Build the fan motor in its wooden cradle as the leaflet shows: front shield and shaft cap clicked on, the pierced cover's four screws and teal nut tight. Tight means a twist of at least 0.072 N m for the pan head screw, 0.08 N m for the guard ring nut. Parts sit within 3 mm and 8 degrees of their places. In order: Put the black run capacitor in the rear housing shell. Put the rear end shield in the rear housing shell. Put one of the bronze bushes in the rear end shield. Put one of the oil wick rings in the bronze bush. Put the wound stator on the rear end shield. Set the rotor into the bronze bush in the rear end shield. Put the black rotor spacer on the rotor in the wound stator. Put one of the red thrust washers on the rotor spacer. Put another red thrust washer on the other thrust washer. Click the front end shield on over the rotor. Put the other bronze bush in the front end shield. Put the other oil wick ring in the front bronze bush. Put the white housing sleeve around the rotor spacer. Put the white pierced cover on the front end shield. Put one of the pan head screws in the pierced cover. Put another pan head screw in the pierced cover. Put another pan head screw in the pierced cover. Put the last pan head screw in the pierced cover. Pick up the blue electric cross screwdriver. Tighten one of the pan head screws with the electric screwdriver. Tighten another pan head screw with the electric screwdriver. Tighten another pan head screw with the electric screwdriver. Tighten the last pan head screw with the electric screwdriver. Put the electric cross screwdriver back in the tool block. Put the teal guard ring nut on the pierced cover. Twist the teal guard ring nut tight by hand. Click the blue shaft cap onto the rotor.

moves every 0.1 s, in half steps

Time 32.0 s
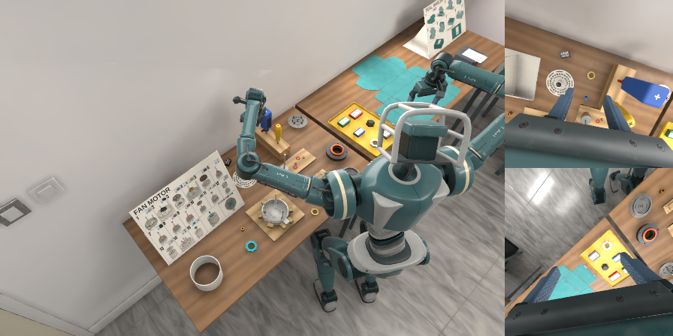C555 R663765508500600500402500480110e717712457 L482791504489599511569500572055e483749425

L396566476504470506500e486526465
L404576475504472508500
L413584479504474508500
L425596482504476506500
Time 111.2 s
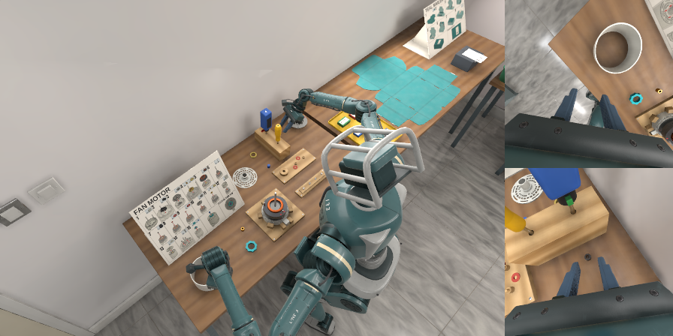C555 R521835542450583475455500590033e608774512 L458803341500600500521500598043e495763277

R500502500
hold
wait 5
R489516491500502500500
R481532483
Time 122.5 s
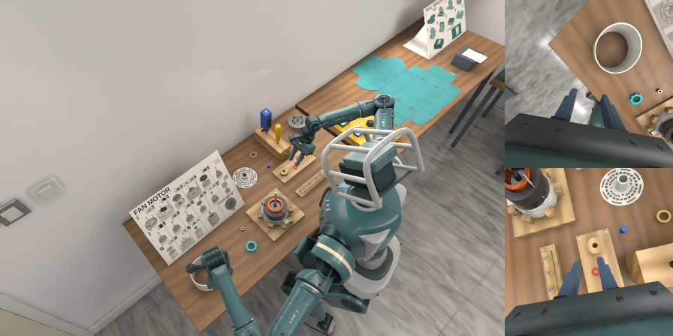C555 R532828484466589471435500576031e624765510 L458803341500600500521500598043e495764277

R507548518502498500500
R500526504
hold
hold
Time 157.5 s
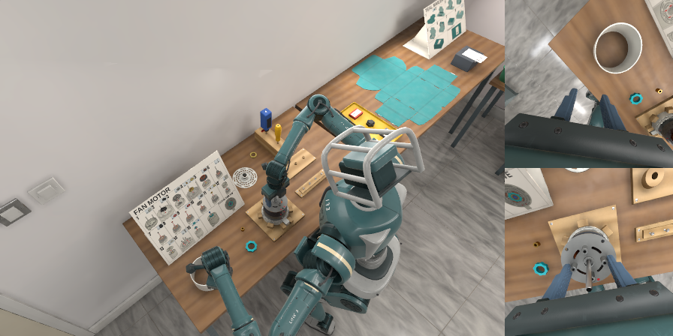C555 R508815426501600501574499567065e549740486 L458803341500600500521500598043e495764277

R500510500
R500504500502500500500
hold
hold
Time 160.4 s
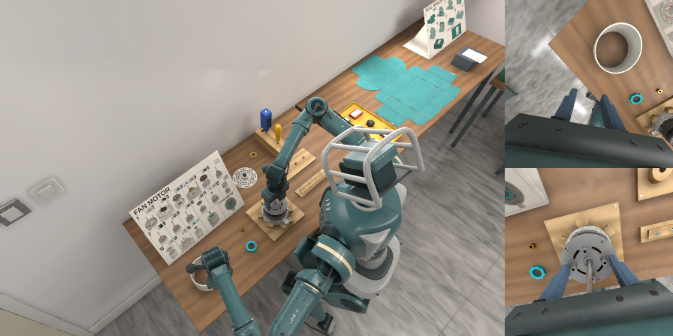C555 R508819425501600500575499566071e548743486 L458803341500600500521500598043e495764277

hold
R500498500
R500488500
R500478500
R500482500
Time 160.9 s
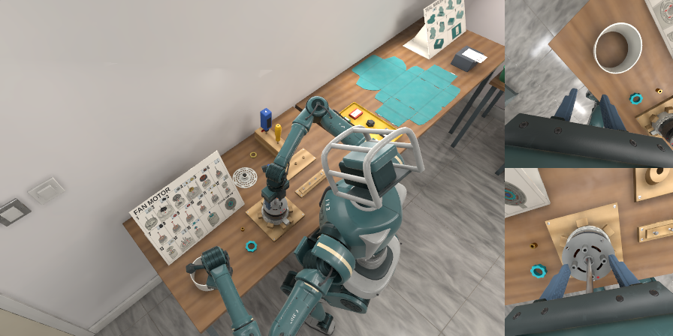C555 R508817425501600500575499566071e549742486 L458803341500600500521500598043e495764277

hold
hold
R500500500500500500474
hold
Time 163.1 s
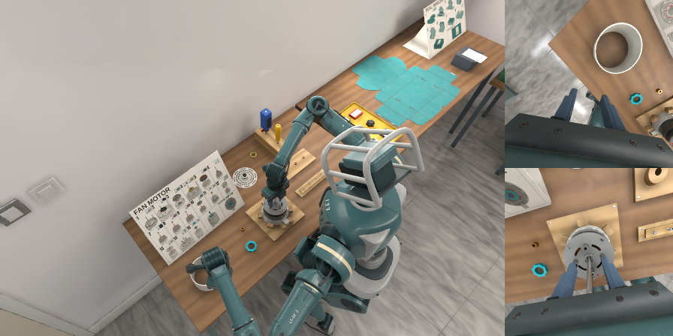C555 R508816425501600500575499566045e549742486 L458803341500600500521500598043e495764277

hold
hold
R500478500 L505510524500500500491
R500454500 L511520553500502500500
R500424500 L517530585500504500500
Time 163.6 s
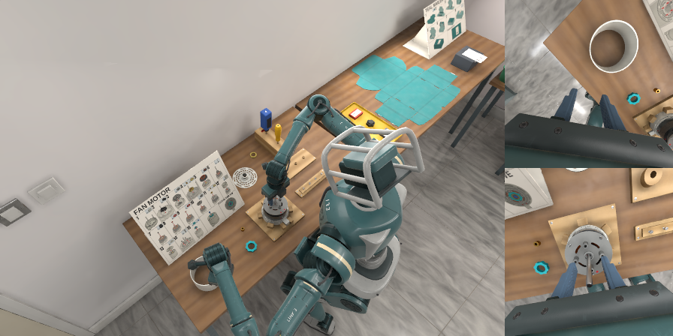C555 R508811425501600500575499566045e550739486 L459805346500600500521500598043e492761279

R504404504 L520536607500506500500
R519402523 L525538621500506500500
R539416548 L525538625502506500500e425454596
R560444575 L525538625502508500500
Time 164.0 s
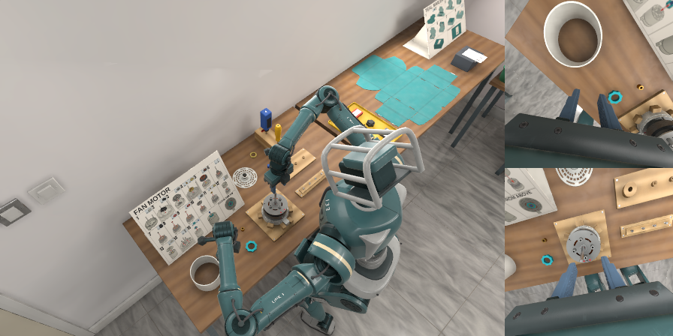C555 R512792430501600500575499566045e558731490 L464813370500600499525501597034e477752296

R573470590 L525538623502508500500
R580486598 L525542623502508500500
R580494600500500500500e622518561 L525546619502506500500
R582498600e629526553 L522554609502506502500
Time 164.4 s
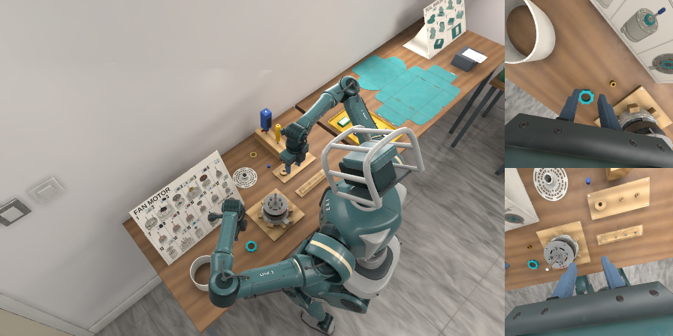C555 R528787450501600500575499566045e581733504 L470822395501600499530501595034e466749322

R582504602500500500500e633538543 L519560593
R582508602e634546530 L511558557502502500500
R580512600 L503546524
R578518596500500500500 L498526504
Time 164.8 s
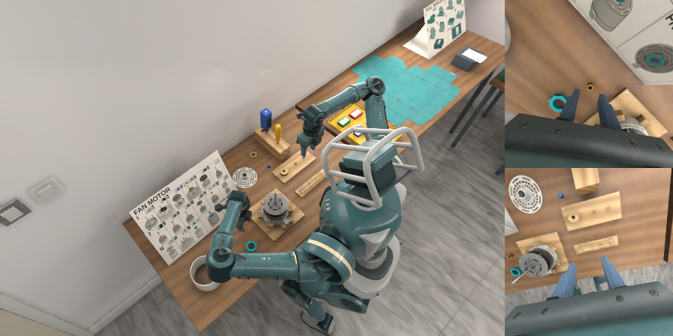C555 R545788471500600500575500566045e609742510 L473834408501600499532501595034e463753337

R571526588 L498508502
R554532565
R530532540 L498500500
R513520519
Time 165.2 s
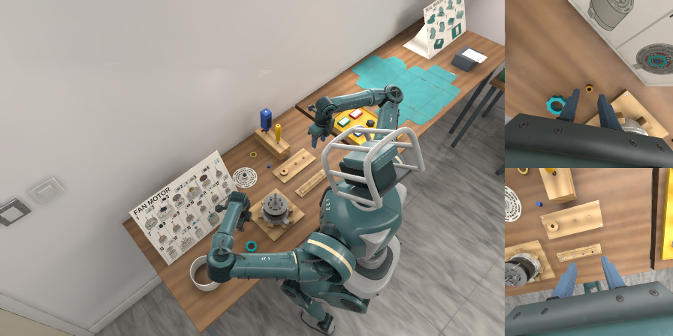C555 R556793484500600499575501566045e627752509 L473834408500600500532500595034e463754338

hold
R500502500
hold
hold
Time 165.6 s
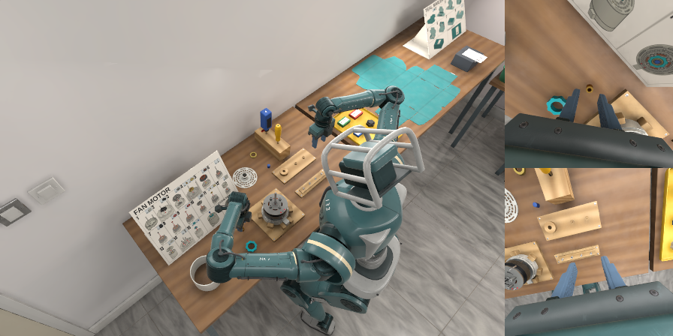C555 R557795486500600500575500566045e628753509 L473835408500600500532500595034e463754338

hold
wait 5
L502518500
L502534502500502500500
L502538502
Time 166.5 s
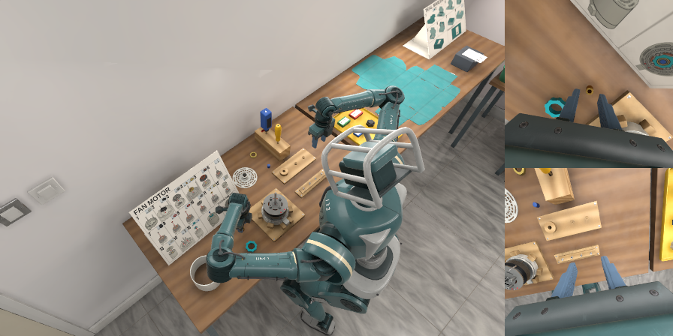C555 R557795486500600500575500566045e628753509 L473838408500600500533500595034e462756338

L500532500
L500522500
L500512500
hold
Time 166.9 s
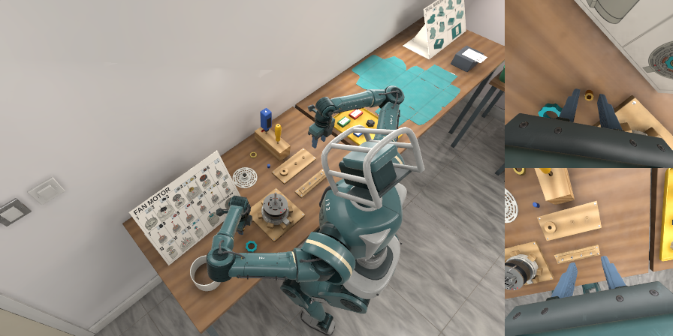C555 R557795486500600500575500566045e628753509 L473843408500600500533500594034e462758340

hold
L500500500500500502466
hold
hold
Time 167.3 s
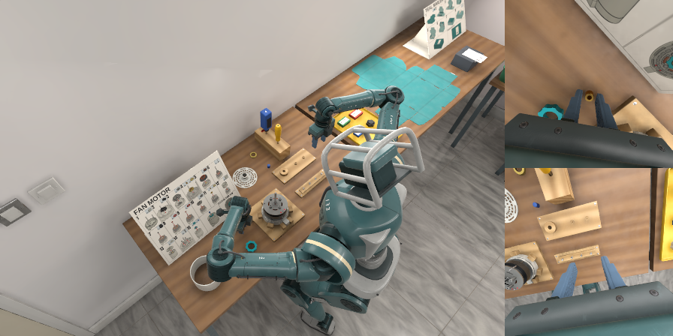C555 R557795486500600500575500566045e628753509 L473843408500600500533500594021e462758340

hold
hold
hold
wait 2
L500480500e502484498
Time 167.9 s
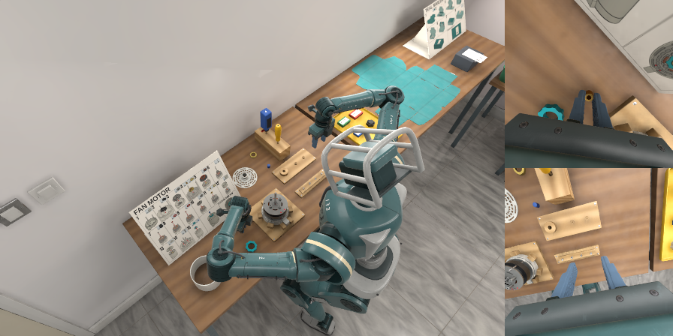C555 R557795486500600500575500566045e628753509 L473843408500600500533500594015e462758340

Re502498500 L504454502500498500500e502472494
L517424509500494500500e504458496
L531404516500490498500
L545394523500488498500
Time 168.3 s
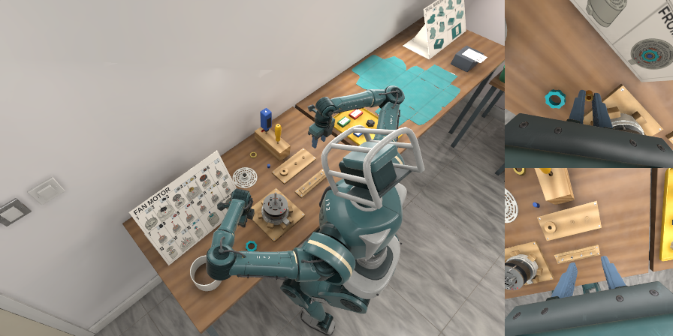C555 R557795486500600500575500566045e628753509 L476829410500600500529500596015e463750339

L556388529500486500500
L566390532500484500500
L568396534500482498500e518438539
L572398538500484498500
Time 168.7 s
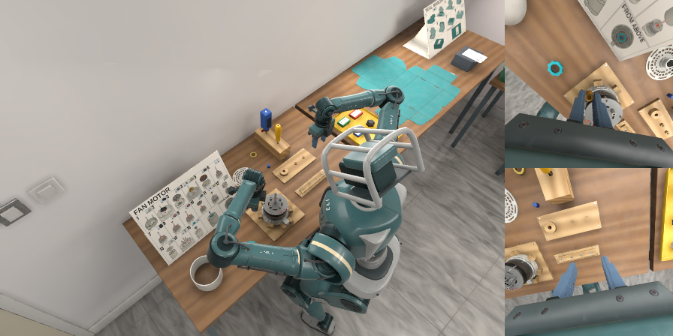C555 R557795486500600500575500566045e628752509 L489806416500600500518500598015e466738345

L576404538500484500500
L578414540500486500500
L574434538500490498500
L552476527500494498500
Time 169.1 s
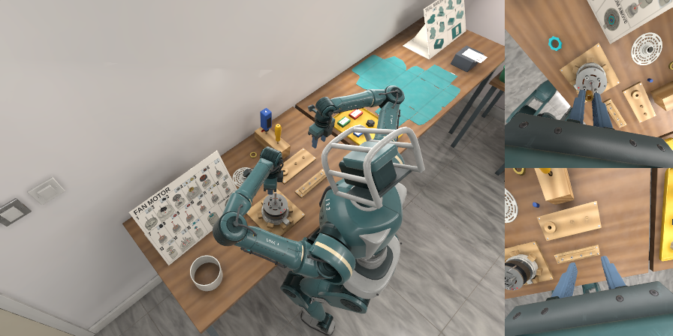C555 R557795486500600500575500566045e628752509 L505788424500600500508500600015e472727356

L523516513
R500500500 L504524502
hold
hold
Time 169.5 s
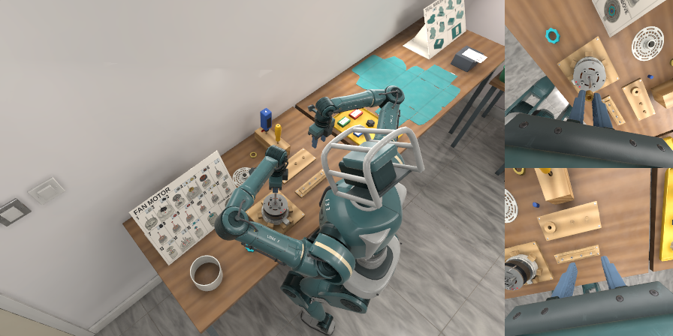C555 R557795486500600500575500566045e628752509 L508790425500600500507500600015e473728359

hold
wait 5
L500502500
L500504502
L500508502
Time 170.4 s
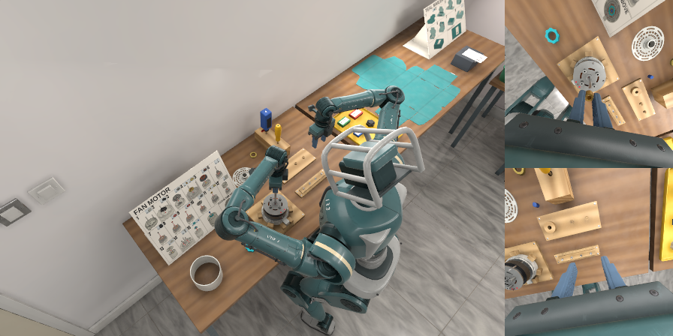C555 R557795486500600500575500566045e628752509 L508791425500600500507500600015e472728359

L500510502e502498502
L502510502
L502510502
L500510502
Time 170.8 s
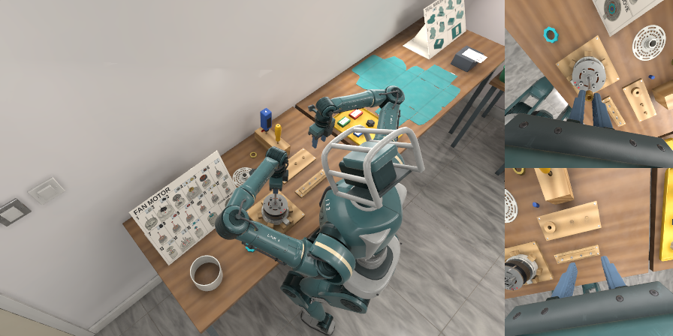C555 R557795486500600500575500566045e628753509 L509793426500600500507500600015e473728360

L500510502
L500510502
L502510502
L500510502
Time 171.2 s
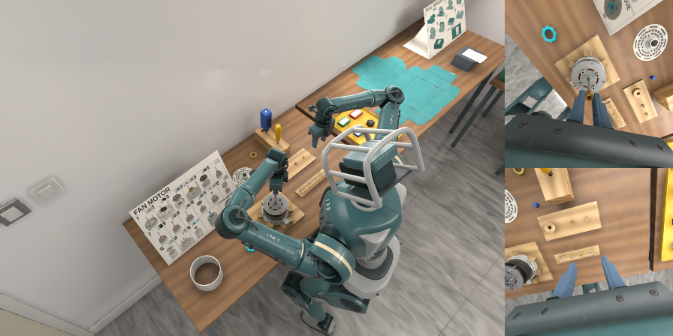C555 R557795486500600500575500566045e628753509 L509795426500600500507500600015e472729361

L500506500
L500504500
L500504500
L500508500
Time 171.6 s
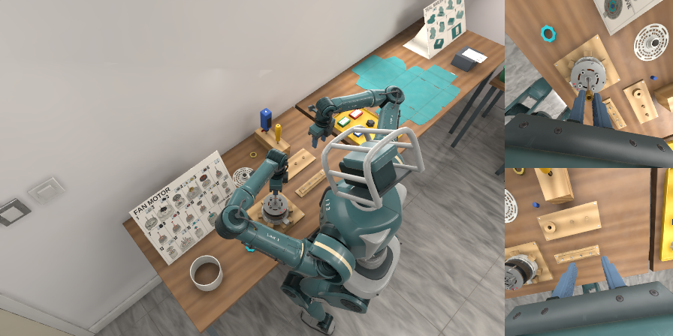C555 R557795486500600500575500566045e628753509 L509796426500600500507500600015e472730361

L500508500
L500508500
L500508500
L500510500
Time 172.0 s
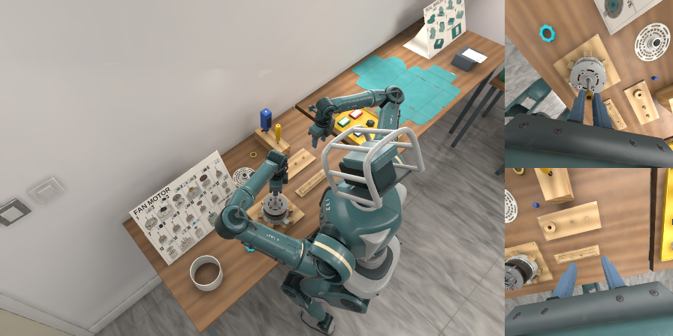C555 R557795486500600500575500566045e628753509 L509798426500600500507500600015e472731361

hold
hold
hold
L500516500
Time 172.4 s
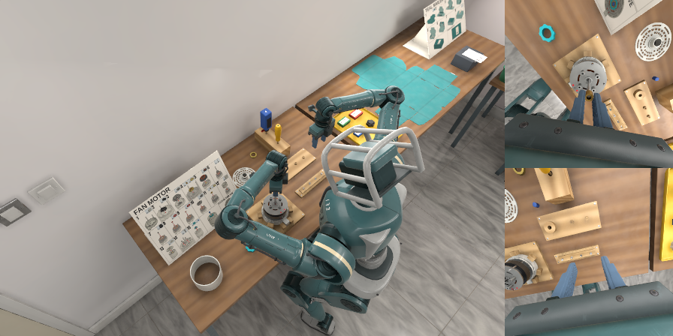C555 R557795486500600500575500566045e628753509 L509799426500600500507500600015e472731362

L500534498
L500544498
L500544500
L500544500
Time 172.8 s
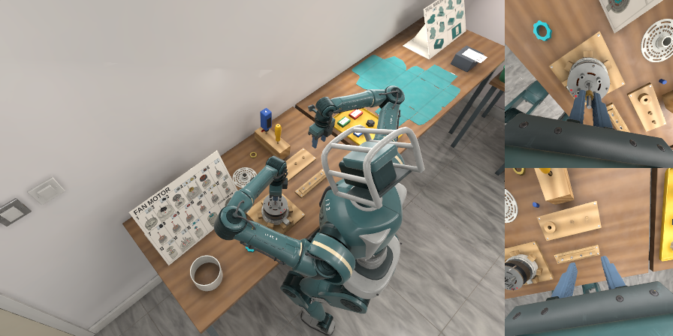C555 R557795486500600500575500566045e628753509 L509808426500600500507500600015e471735363

L500544500e499514510
L500542498
L500534500
L502520500
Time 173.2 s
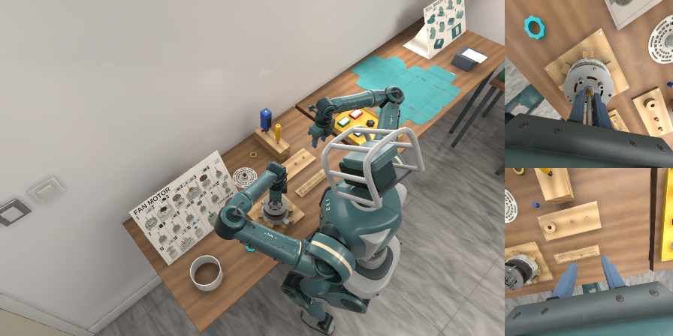C555 R557795486500600500575500566045e628753509 L509816426500600500507500600015e470738365

hold
hold
hold
hold
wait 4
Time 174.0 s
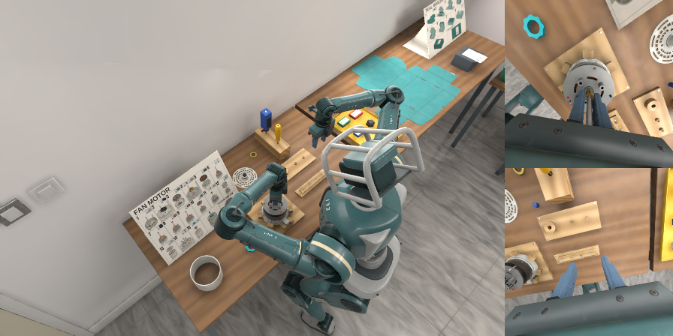C555 R557795486500600500575500566045e628753509 L509816426500600500507500600015e470739365

L498504500500500502500
L498508500
L500512500500500502500
L500512500
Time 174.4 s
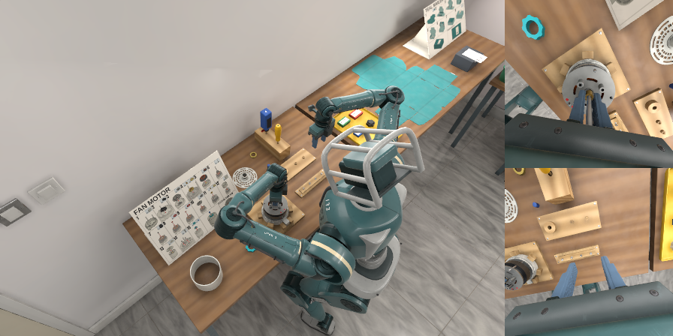C555 R557795486500600500575500566045e628753509 L509818426499600500507500600015e470739366

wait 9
L502504500
hold
L504504500
hold
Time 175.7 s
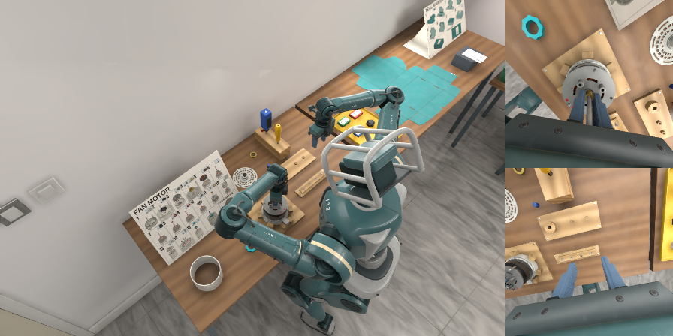C555 R557795486500600500575500566045e628753509 L509818426498600500507500600015e470739366

L502504500
hold
hold
hold
L500504500
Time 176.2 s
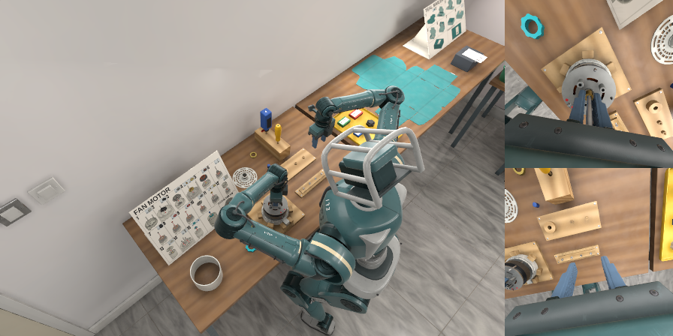C555 R557795486500600500575500566045e628753509 L509819426499600500507500600015e470739366

L500506500
hold
hold
L500502500500500500510
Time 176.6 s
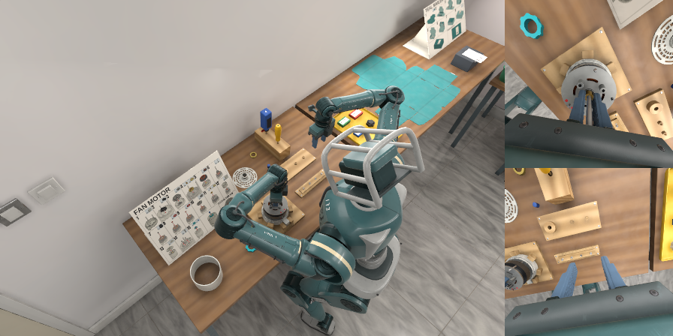C555 R557795486500600500575500566045e628753509 L509819426499600500507500600015e470740366

L500502500500500500507
hold
hold
hold
hold
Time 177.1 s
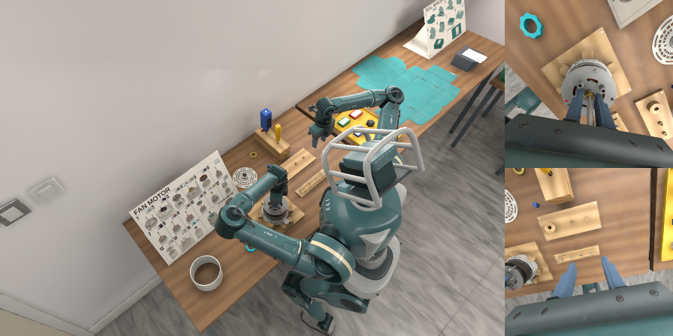C555 R557795486500600500575500566045e628753509 L509820426499600500507500600022e470740366

R480484507500490500507 L500478500
R455470515500478500500 L500452500
R421472524500460500500 L498420500
R394482534500446500500e404466511 L496396496
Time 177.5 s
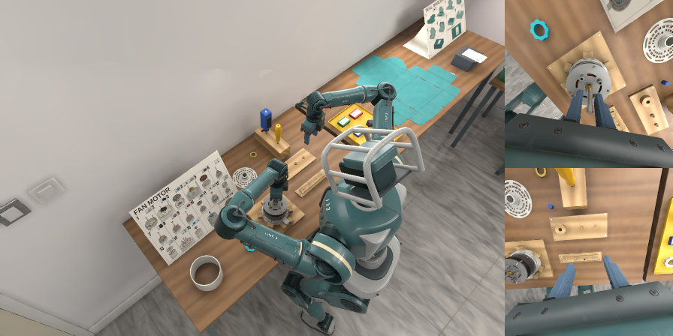C555 R545790490501600499560500580052e619749510 L509807426499600500507500600022e471736364

R378494539500434502500e392472506 L489388481
R374506541502426502500e388478498 L478398457
R374518539502422502500 L460430424
R378526539502420502500 L444464399e487500377
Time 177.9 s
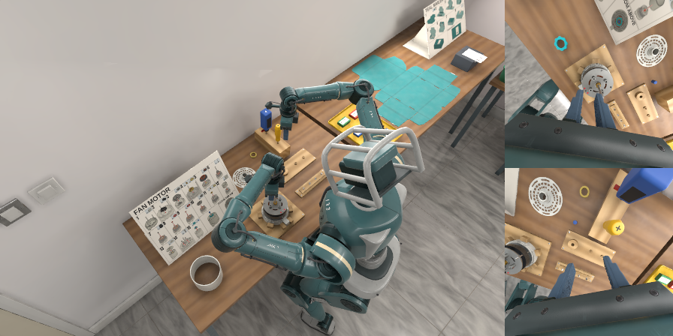C555 R519792498501600499511500599052e596744510 L503789415499600500507500600022e471728350

R380538539502418502500 L435484385e492516362
R384548539502418502500 L433492382e500530358
R390564536502420502500 L433498382e510542359
R398578534502420504500 L433502380e522552363
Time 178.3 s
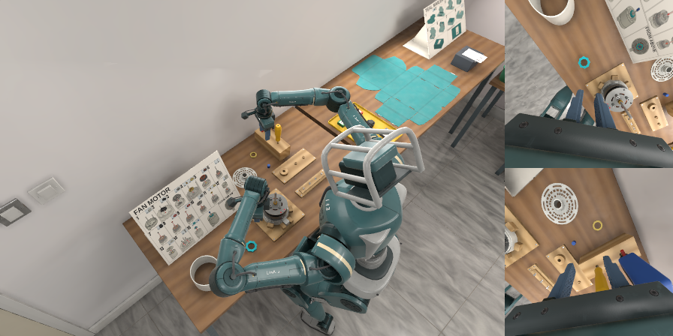C555 R496803505501600500454501589052e573748505 L489787391499600501507499600022e470734320

R413596529502426504500 L433508380498500498500e535560370
R433610524502434502500 L435512381e543566379
R459616516502448502500 L437518385e550566395
R478614509502462502500 L442526393
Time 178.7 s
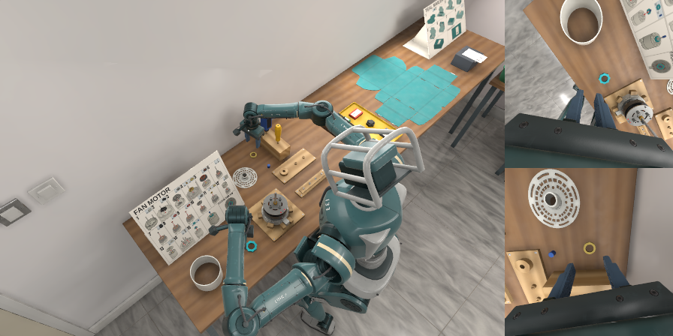C555 R483826509501600500421501561052e558760498 L475790367500600501507499600022e479747294

R492590506502478502500 L455532420
R498560504 L473534451
R500530502 L487522477
L496508492
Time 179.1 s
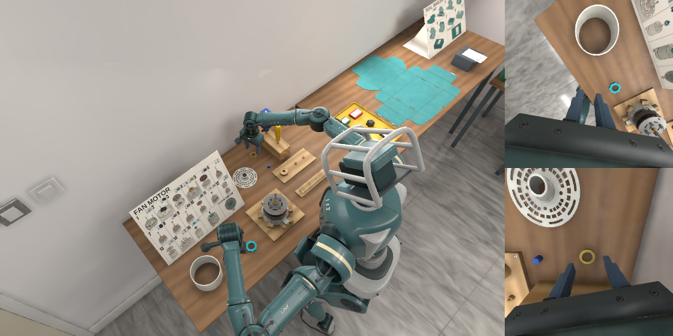C555 R483837509500600500417500555052e556767496 L470795358500600501507499600022e486755285

hold
hold
hold
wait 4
R502518498
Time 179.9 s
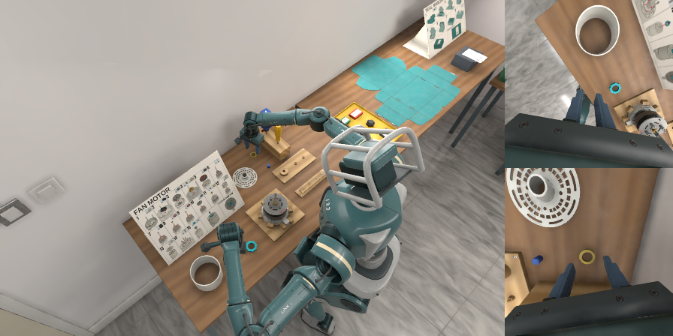C555 R483837509500600501417500556052e556767496 L470795358500600500507500600022e486755285

R504534496
R504540498
R500532500
R500524500
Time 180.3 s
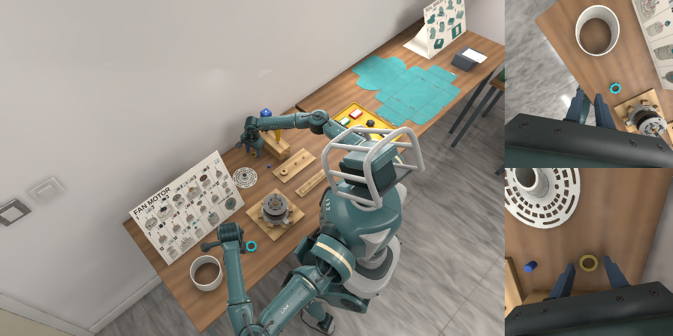C555 R484844509500600500417500556052e556771496 L470795358500600500507500600022e486755285

R500512500
R500504500
hold
R500500500500500500460
R500500500500500500460
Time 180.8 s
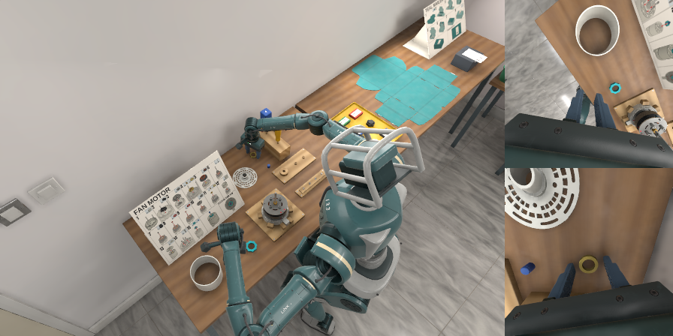C555 R483845509500600501417500556050e556772495 L470795358500600500507500600022e486755285

R500500500500500500460
R500500500500500500460
hold
hold
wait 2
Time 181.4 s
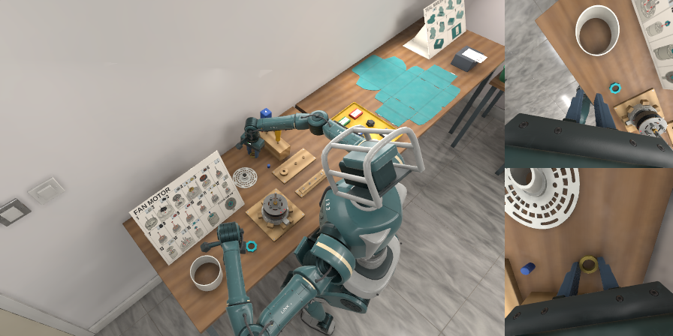C555 R483845509500600501417500556033e556772495 L470795358500600500507500600022e486755285

R502480500
R504458494
R508434469500494500500
R517424441498490500500
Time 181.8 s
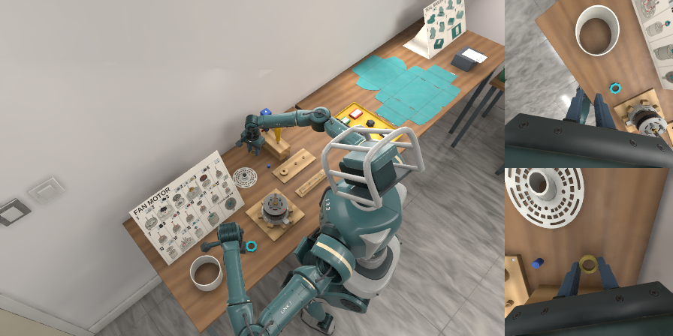C555 R484838506500600501416500554033e558767498 L470795358500600500507500600022e486755285

R523418419498486500500
R529422406498482498500
R530428398500480498500
R532432394500480498500
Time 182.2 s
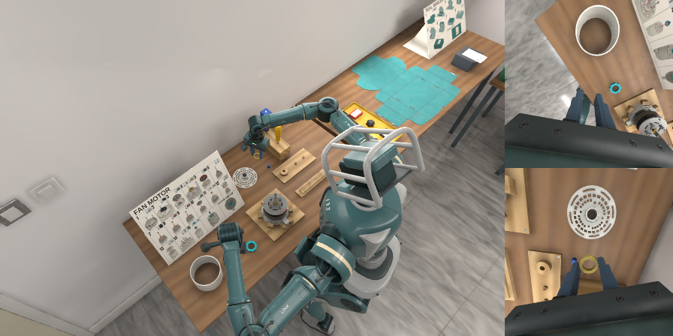C555 R490821488500600501410499544033e564758502 L470795358500600500507500600022e486755285

R532434390500478498500
R532438390498476498500
R532440388498476498500
R534442388500478498500e483458481
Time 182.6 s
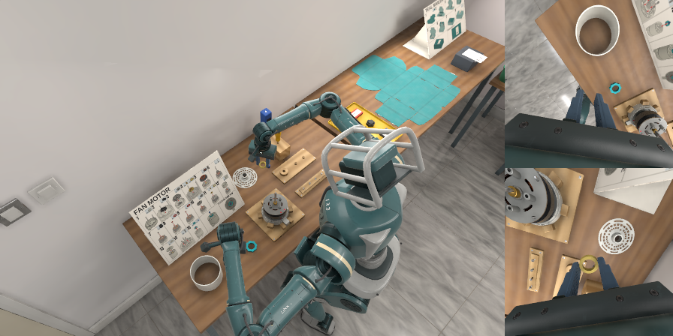C555 R496809468500600500405500530033e563751501 L470795358500600500507500600022e486755285

R534446388500478498500
R534448386500478498500
R534452384498480500500
R534462386498484500500
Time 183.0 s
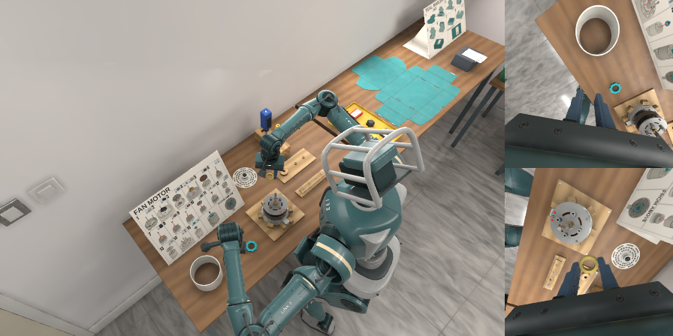C555 R504796441500600501401500513033e557743494 L470795358500600500507500600022e486755285

R529500404500488498500
R520542427500490498500
R510580459
R503596488
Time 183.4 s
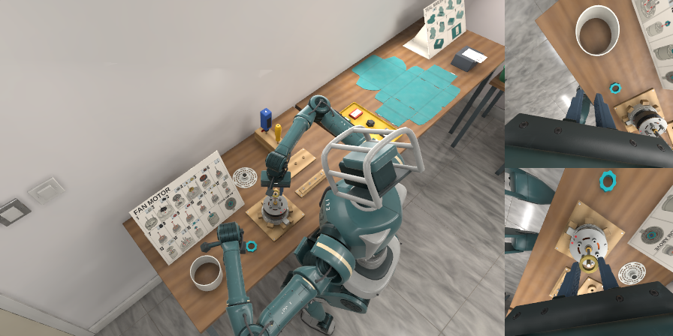C555 R508800426501600501400501506033e550745488 L470795358500600500507500600022e486755285

R500582500
R500556502
R500526502
hold
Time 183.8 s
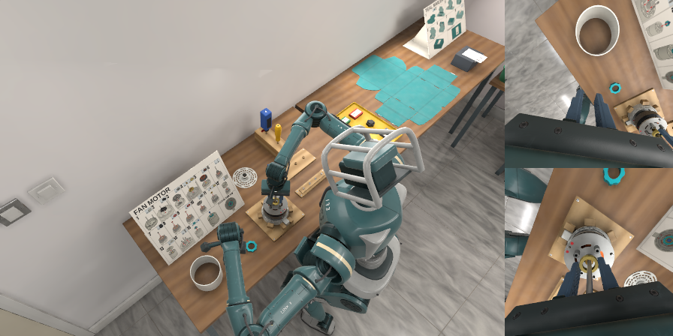C555 R508816425501600500400501506033e549752489 L470795358500600500507500600022e486755285

hold
hold
hold
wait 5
R500504500500500502500
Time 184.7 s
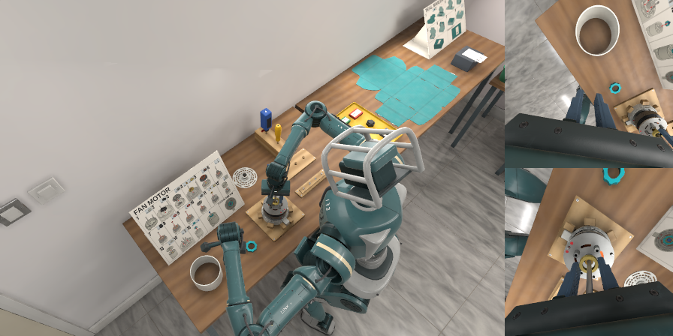C555 R508816425500600500400500506033e549752489 L470795358500600500507500600022e486755285

R498510500
R500514500500500502500
R500516500
R500516500
